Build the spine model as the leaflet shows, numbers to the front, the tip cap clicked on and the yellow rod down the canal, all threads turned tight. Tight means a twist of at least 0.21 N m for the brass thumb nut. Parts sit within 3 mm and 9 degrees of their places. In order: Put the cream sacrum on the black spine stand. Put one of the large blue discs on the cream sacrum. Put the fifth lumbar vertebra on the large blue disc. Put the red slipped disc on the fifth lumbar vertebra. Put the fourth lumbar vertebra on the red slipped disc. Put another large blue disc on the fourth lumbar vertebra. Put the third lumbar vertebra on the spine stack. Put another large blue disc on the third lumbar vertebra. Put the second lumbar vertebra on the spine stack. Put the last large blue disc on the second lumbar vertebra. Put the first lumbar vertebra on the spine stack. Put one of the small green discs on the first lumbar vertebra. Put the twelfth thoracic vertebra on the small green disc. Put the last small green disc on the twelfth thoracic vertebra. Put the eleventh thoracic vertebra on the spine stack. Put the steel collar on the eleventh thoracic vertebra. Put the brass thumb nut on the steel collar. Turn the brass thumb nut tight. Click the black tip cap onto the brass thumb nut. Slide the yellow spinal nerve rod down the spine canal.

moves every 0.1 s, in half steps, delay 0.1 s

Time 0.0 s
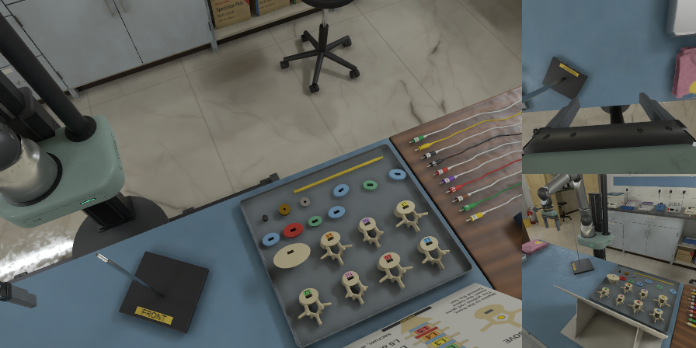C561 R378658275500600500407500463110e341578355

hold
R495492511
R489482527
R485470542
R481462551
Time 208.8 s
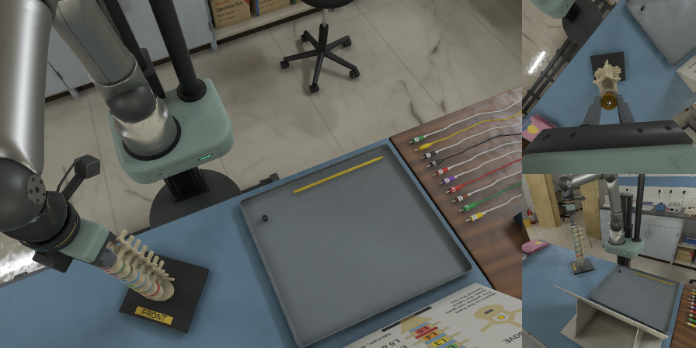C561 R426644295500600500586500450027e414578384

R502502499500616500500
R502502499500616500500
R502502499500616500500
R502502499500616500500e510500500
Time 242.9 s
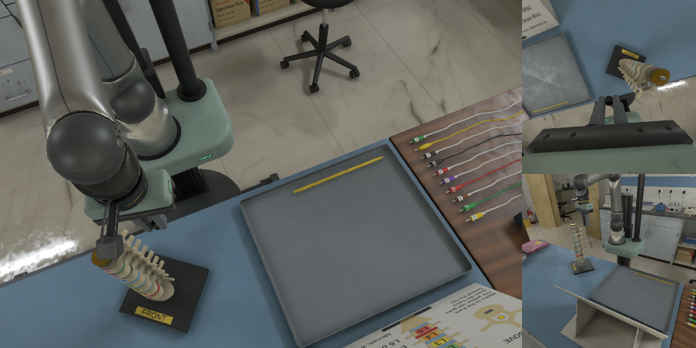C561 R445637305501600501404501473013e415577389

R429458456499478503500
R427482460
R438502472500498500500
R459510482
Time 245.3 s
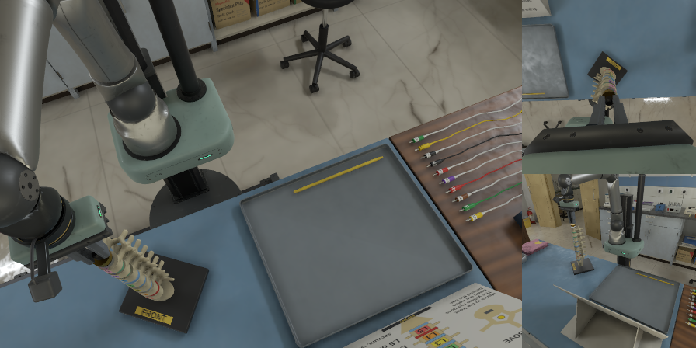C561 R426640295500600500409500458013e416578384

hold
R500504500
R500498500
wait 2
R500498500500500500517
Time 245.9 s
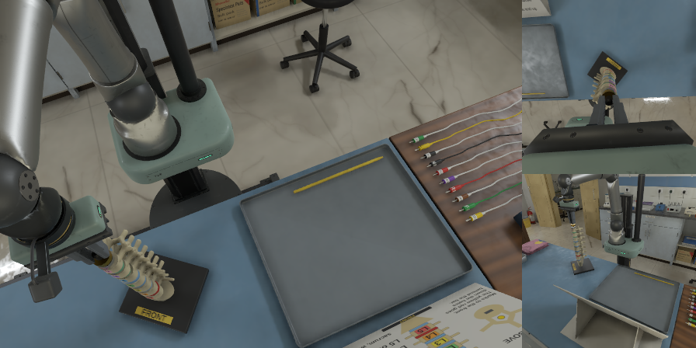C561 R426640295500600501409500458013e416578384

hold
hold
hold
R499486503497502499500
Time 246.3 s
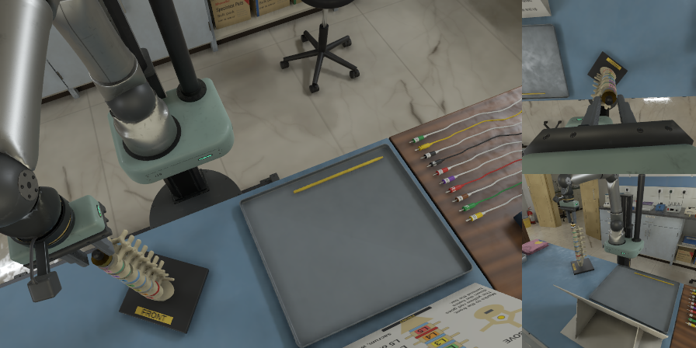C561 R426640295500600501409500458030e416578384

R498460511492504496500
R500450524476510490500
R503460537452520482500
R509472545441516477500e411504650
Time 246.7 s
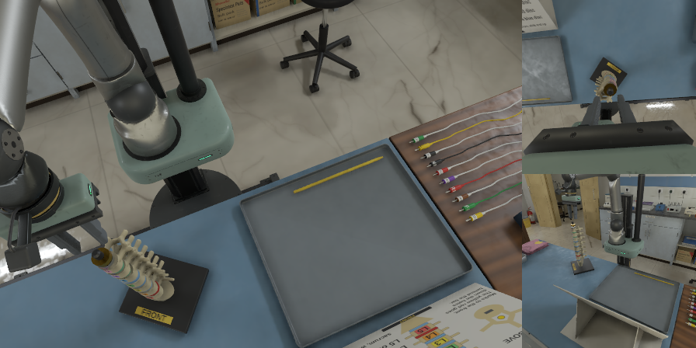C561 R426632299506598480406499467030e406576400

R524486546455480477500e431514619
R541504547473440485500
R553516556483418490500
R558518567489410491500
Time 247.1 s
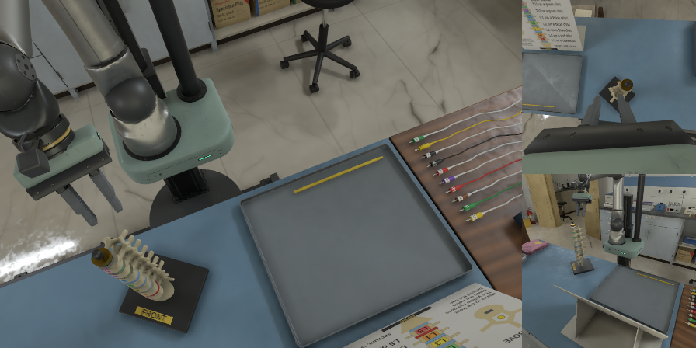C561 R434631311531588464424500435030e391579419

R561520569492406488500
R562524574495406486500
R567534581498406487500
R570544583499412488500
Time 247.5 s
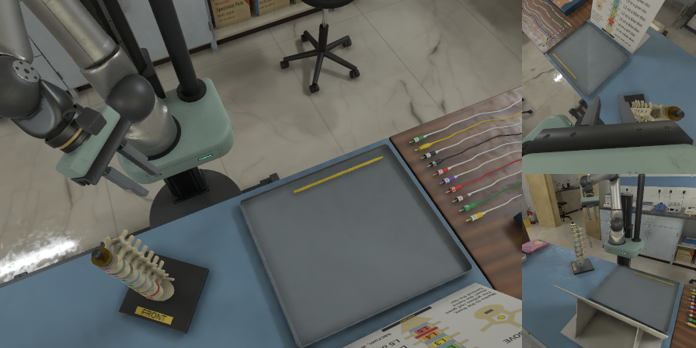C561 R449637328556583492486500401030e380581415

R570556571502428492500e499494445
R566568559502446496500
R566578544499470503500
R564584534499488506500
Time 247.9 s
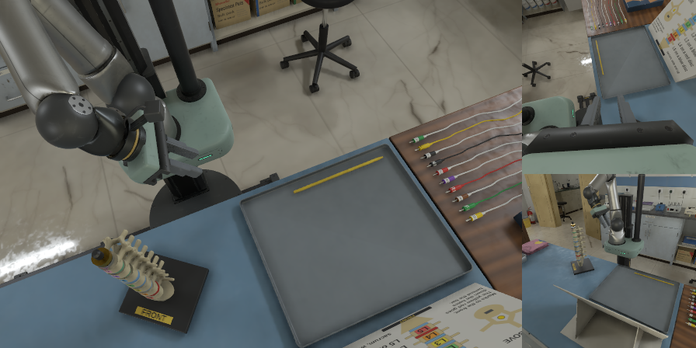C561 R464652341556581516527500404030e384579404

R562584531499494506500
R562586528499496506500
R562586528498498504500
R562586528496498505500
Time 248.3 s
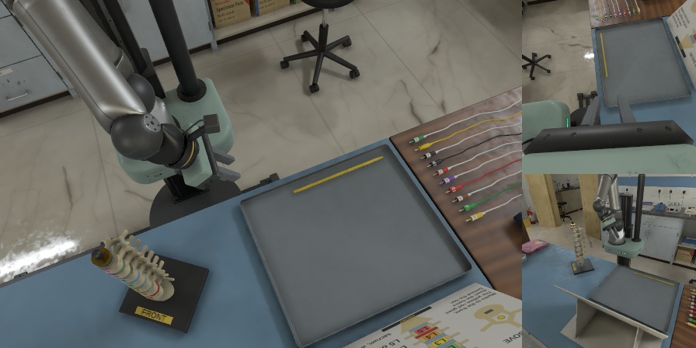C561 R477669347552583518531501405030e395577399

R562586528497498507500
R562586528499498506500
R562586528498496504500
R562584528498496504500
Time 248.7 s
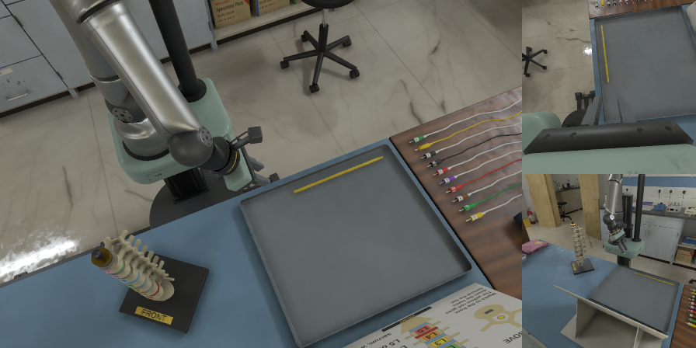C561 R490688353548586518534501406030e416576394

R562584528498498504500
R560582525498498504500e609532494
R551568521498498504500
R537548516497498502500
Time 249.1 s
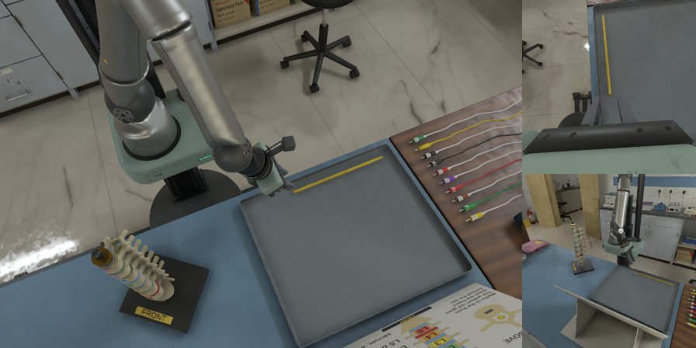C561 R504707359544588518536501407030e442582391

R519524507
R506506501500500500500
R500500500
hold
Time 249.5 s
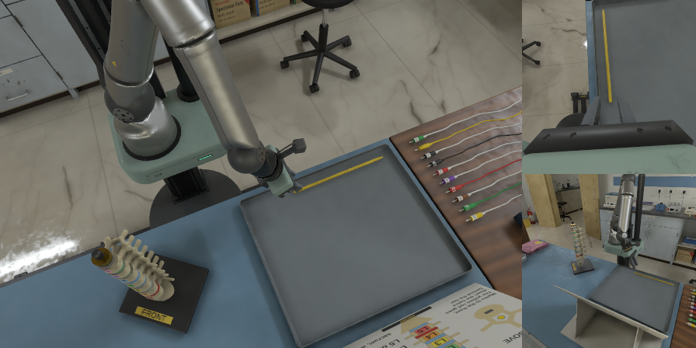C561 R507711360543588517537500407030e450585391

R502504499502500496491
R503520501508500483500
R504534502513500472500
R503536501514500467500
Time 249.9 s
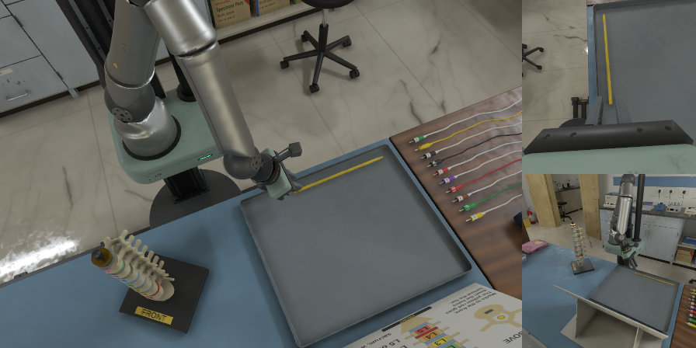C561 R508715361551584521537501407021e452587388

R504532499512500468500
R504534499509502474500e553546457
R504532499507502481500
R502518499503500491500
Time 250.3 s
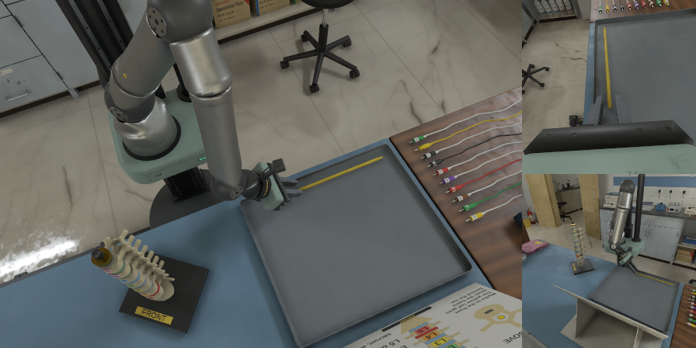C561 R509723361568568527537500407021e465598375

hold
hold
hold
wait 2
R501502502
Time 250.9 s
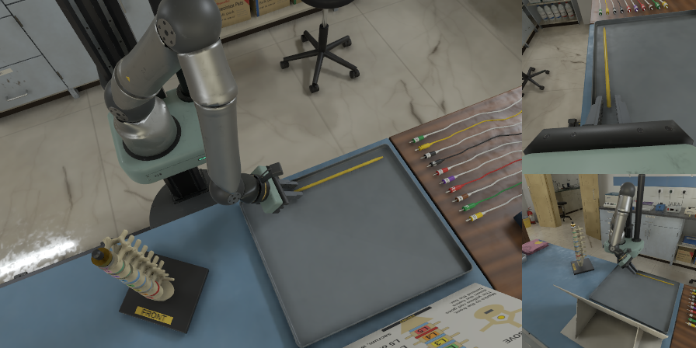C561 R509724361569567528537500407021e465599374

hold
R499500503
hold
hold
